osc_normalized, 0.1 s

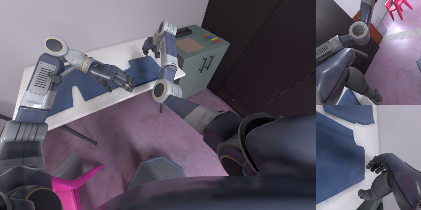R 768 -157 934, 45 -28 -85, 53 85 0, 60, tips 15 9 125, 21 85 126, 4 85 125, -12 85 122, -28 87 109. L 461 66 972, -6 -30 -95, 43 85 -30, 96, tips 15 12 123, 21 -106 124, 4 -106 125, -13 -107 122, -28 -104 102. Base. Head -15 56. Camera 103 -18 1331, 54 -15 -83, -26 -97 0

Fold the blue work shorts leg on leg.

[0.000, 0.000, 0.000, 0.000, 0.000, 0.000, -0.26, 0.000, 0.000, 0.000, 0.000, 0.000, 0.000, 0.000, 0.000, 0.000, 0.000, 0.000, 0.000, 0.000, 0.000, 0.000, 0.013, 0.042, -0.028, 0.058, -0.011, -0.032, -1.00, 0.000, 0.000, 0.000, 0.000, 0.000, 0.000, 0.000, 0.000, 0.000, 0.000, 0.000, 0.000, 0.000, 0.000, 0.000, 0.000, 0.000, 0.000, 0.000, 0.000]
